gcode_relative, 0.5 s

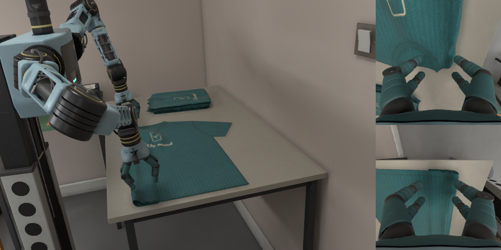R 300 -190 81, 12 1 -99, -99 -11 -12, 57, tips 19 -36 131, 19 36 131, -19 36 131, -19 -36 131. L 237 401 83, 12 2 -99, -99 -10 -12, 56, tips 19 36 131, 19 -36 131, -19 -36 131, -19 36 131. Base. Camera 374 -1155 643, 8 92 -38, 99 -12 -9

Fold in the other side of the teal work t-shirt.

T1 G91 G1 X75.0 Y10.6 Z0.2 A-0.5 B4.3 C0.0 S64.5
T1 M100 (thumb) 0.0 -2.3 0.0
T1 M100 (index) 0.0 2.2 0.0
T1 M100 (middle) 0.0 1.5 0.0
T1 M100 (ring) 0.0 -1.5 0.0
T2 G91 G1 X76.0 Y5.0 Z-0.7 A-0.5 B4.7 C-0.2 S63.8
T2 M100 (thumb) 0.0 1.0 0.0
T2 M100 (index) 0.0 -1.3 0.0
T2 M100 (middle) 0.0 -1.5 0.0
T2 M100 (ring) 0.0 1.3 0.0
